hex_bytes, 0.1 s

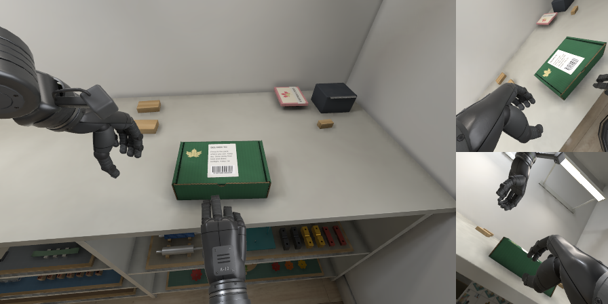R -32 399 208, -10 56 82, -7 -83 55, 33, tips 15 22 124, 23 71 126, 6 71 125, -10 41 66, -22 39 60. L -203 292 267, -3 99 -13, -24 -14 -96, 46, tips 15 -16 124, 21 -78 125, 4 -78 125, -12 -78 121, -28 -80 109. Base. Head 0 36. Camera 1275, 0 71 71, 100 0 0

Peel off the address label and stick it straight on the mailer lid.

done
